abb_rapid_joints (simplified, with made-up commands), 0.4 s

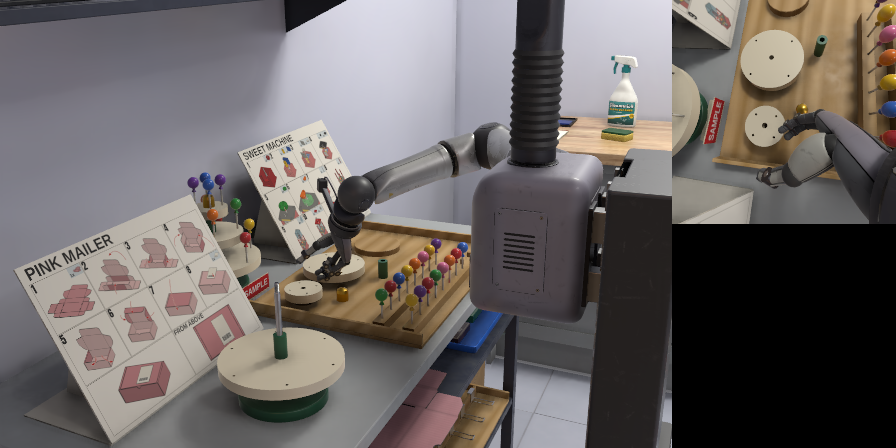R joints 90 65 77 116 58 70 11, 525 -211 105, 72 34 -60, -25 -68 -69, 54, tips 12 6 104, 20 72 105, 5 73 105, -8 33 55. Torso joints 828. Base. Camera -163 1025 676, 43 -84 -32, -90 -44 -3
MoveAbsJ [90.2,65.2,77.0,116.0,58.0,70.4,11.4], v10, fine, tool0;
g_MoveTo 54.3;
Set_thumb [12.4,5.6,104.3];
Set_index [20.1,72.4,105.1];
Set_middle [5.1,72.6,105.3];
Set_ring [-8.4,33.4,55.1];
Set_torso [828.2];
Set_base [0.0,0.0,0.0];

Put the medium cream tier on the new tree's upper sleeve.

MoveAbsJ [90.3,79.2,77.1,113.4,69.7,67.4,18.4], v300, fine, tool0;
g_MoveTo 54.2;
Set_thumb [13.1,4.9,104.1];
Set_index [20.0,72.6,105.1];
Set_middle [5.1,72.4,105.3];
Set_ring [-8.4,33.8,54.6];
